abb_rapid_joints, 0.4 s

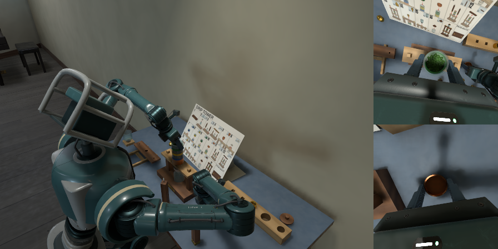R joints 90 42 -111 116 -110 69 -101, 418 -153 22, 17 0 -99, 0 -100 0, 55. L joints 118 32 -100 120 -92 81 -93, 426 80 246, 43 0 -91, -1 -100 0, 55. Torso joints 281. Base. Camera -98 -717 924, 51 69 -51, 80 -60 -3
T_ROB_R: MoveAbsJ [90.0,41.6,-111.5,115.7,-109.9,68.8,-100.5], vmax, fine, tool0;
T_ROB_R: g_MoveTo 54.9;
T_ROB_L: MoveAbsJ [118.4,31.9,-100.1,120.3,-91.8,81.2,-92.5], vmax, fine, tool0;
T_ROB_L: g_MoveTo 55.1;
Set_torso [281.1];
Set_base [0.0,0.0,0.0];

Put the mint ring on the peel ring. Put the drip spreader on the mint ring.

T_ROB_R: g_MoveTo 45.2;
T_ROB_L: MoveAbsJ [118.5,31.9,-100.0,120.3,-91.7,81.3,-92.5], vmax, fine, tool0;
T_ROB_L: g_MoveTo 69.0;
Set_base [-0.1,-0.1,0.0];
